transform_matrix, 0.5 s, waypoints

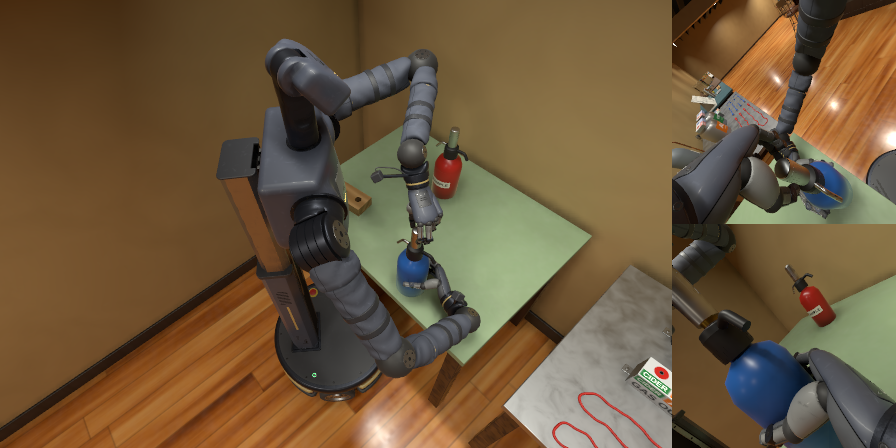R 316 -70 861, -87 47 -17, 46 88 8, 94, tips 16 -5 124, 21 108 123, 4 100 126, -13 98 122, -27 97 106. L 316 -69 1064, -1 0 -100, -24 97 0, 39, tips 15 -20 124, 24 -74 125, 6 -74 125, -10 -40 66, -22 -40 59. Base. Camera 140 -681 1933, -4 61 -79, 99 -5 -9
right matrix: -0.191 0.461 -0.866 0.316 0.011 0.884 0.468 -0.070 0.982 0.080 -0.174 0.861; gripper: 0.094; thumb: 0.016 -0.005 0.124; index: 0.021 0.108 0.123; middle: 0.004 0.100 0.126; ring: -0.013 0.098 0.122; little: -0.027 0.097 0.106
left matrix: -0.971 -0.239 -0.007 0.316 -0.239 0.971 0.001 -0.069 0.007 0.003 -1.000 1.064; gripper: 0.039; thumb: 0.015 -0.020 0.124; index: 0.024 -0.074 0.125; middle: 0.006 -0.074 0.125; ring: -0.010 -0.040 0.066; little: -0.022 -0.040 0.059
base: 0.000 0.000 0.000

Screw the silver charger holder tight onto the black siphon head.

right matrix: -0.193 0.462 -0.866 0.316 0.014 0.884 0.468 -0.070 0.981 0.078 -0.177 0.860; gripper: 0.079; thumb: 0.015 0.023 0.125; index: 0.021 0.099 0.126; middle: 0.004 0.087 0.127; ring: -0.012 0.091 0.123; little: -0.028 0.098 0.106
left matrix: -0.441 -0.897 -0.003 0.317 -0.897 0.441 -0.004 -0.070 0.005 0.001 -1.000 1.064; gripper: 0.027; thumb: 0.015 -0.026 0.124; index: 0.024 -0.066 0.125; middle: 0.006 -0.066 0.125; little: -0.021 -0.039 0.060
